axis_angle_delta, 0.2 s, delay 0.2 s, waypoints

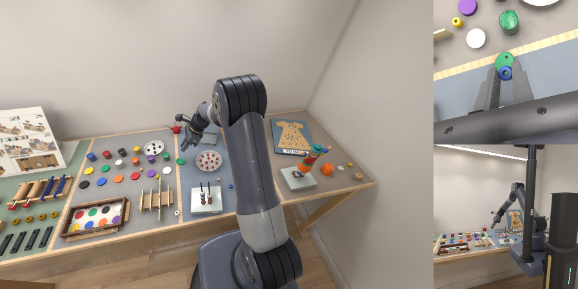R 567 184 101, 2 54 -84, 100 -3 1, 18. Base. Camera 19 137 700, 66 -14 -74, -21 -98 0

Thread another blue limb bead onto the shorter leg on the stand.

position: -9.8 -3.5 4.4; rotation: 0.20 0.23 0.95 2.7; gripper: 1.0
base: 0.0 0.0 0.0
